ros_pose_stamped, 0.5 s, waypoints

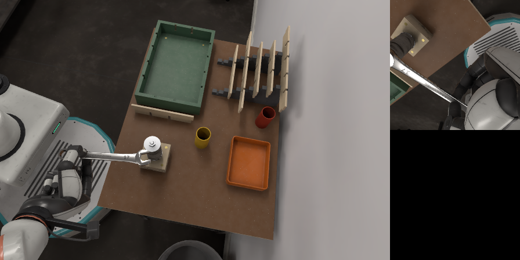R 421 32 174, -35 92 -16, 4 -15 -99, 0, tips 24 55 154, 27 74 157, 9 63 89, -15 60 80, -31 59 72. Camera 701 -68 772, -8 39 -92, 93 36 7
pose: {position: {x: 0.4210, y: 0.0316, z: 0.1745}, orientation: {x: -0.749, y: -0.131, z: 0.124, w: 0.637}}
gripper: {position: 0.0000}
thumb: {thumb_x: 0.0244, thumb_y: 0.0552, thumb_z: 0.1536}
index: {index_x: 0.0266, index_y: 0.0745, index_z: 0.1565}
middle: {middle_x: 0.0092, middle_y: 0.0628, middle_z: 0.0892}
ring: {ring_x: -0.0146, ring_y: 0.0601, ring_z: 0.0801}
little: {little_x: -0.0311, little_y: 0.0591, little_z: 0.0722}

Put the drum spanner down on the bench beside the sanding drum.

pose: {position: {x: 0.4148, y: 0.0473, z: 0.1258}, orientation: {x: -0.760, y: -0.031, z: 0.027, w: 0.648}}
thumb: {thumb_x: 0.0276, thumb_y: 0.0766, thumb_z: 0.1407}
index: {index_x: 0.0315, index_y: 0.0518, index_z: 0.1412}
middle: {middle_x: 0.0091, middle_y: 0.0623, middle_z: 0.0899}
ring: {ring_x: -0.0148, ring_y: 0.0606, ring_z: 0.0800}
little: {little_x: -0.0304, little_y: 0.0593, little_z: 0.0725}
